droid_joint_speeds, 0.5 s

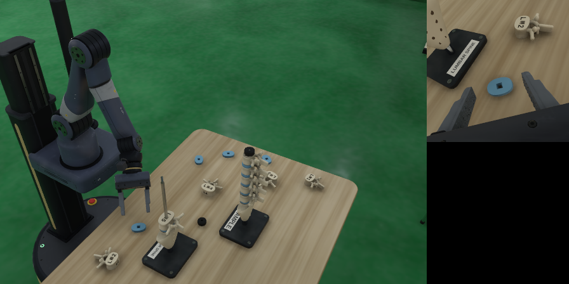R joints -1 32 126 -111 40 -26, 441 -127 60, 51 -59 -62, -76 -65 0, 69. Torso joints 422. Base. Camera 1138 -767 1089, -41 66 -63, 85 53 0

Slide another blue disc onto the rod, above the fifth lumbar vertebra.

[0.03, 0.09, -0.04, -0.09, 0.01, 0.08, 0.37, 0.000, 0.000, 0.000, 0.000]
